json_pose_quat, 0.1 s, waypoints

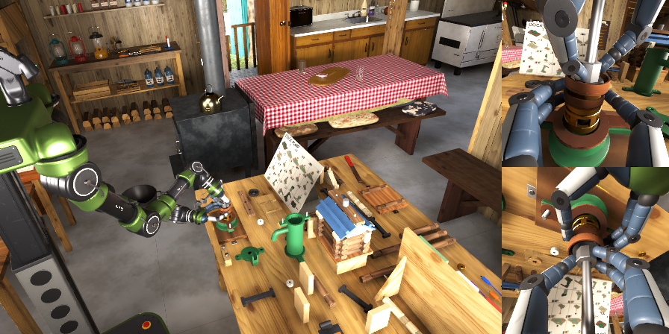R 653 -5 154, 38 9 -92, -25 97 -1, 22, tips 0 -20 145, 12 19 146, -12 20 146. L 649 0 109, 96 -27 0, -27 -96 1, 49, tips 0 34 145, 12 -32 146, -12 -33 146. Base. Camera 77 -1214 1190, 44 72 -54, 83 -56 -7
{"right": {"position": [0.653, -0.005, 0.154], "rotation": [0.196, -0.123, 0.973, 0.021], "gripper": 0.022, "thumb": [0.000, -0.020, 0.145], "index": [0.012, 0.019, 0.146], "middle": [-0.012, 0.020, 0.146]}, "left": {"position": [0.649, 0.000, 0.109], "rotation": [0.099, 0.701, -0.093, 0.700], "gripper": 0.049, "thumb": [0.000, 0.034, 0.145], "index": [0.012, -0.032, 0.146], "middle": [-0.012, -0.033, 0.146]}, "base": [0.000, 0.000, 0.000]}

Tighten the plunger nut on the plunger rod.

{"right": {"position": [0.654, -0.006, 0.158], "rotation": [0.195, -0.145, 0.970, 0.026], "index": [0.012, 0.020, 0.146], "middle": [-0.012, 0.021, 0.146]}, "left": {"position": [0.648, 0.000, 0.109], "rotation": [0.096, 0.701, -0.094, 0.701], "gripper": 0.035, "thumb": [0.000, 0.016, 0.141], "index": [0.012, -0.019, 0.143], "middle": [-0.012, -0.020, 0.143]}, "base": [0.000, -0.001, 0.001]}
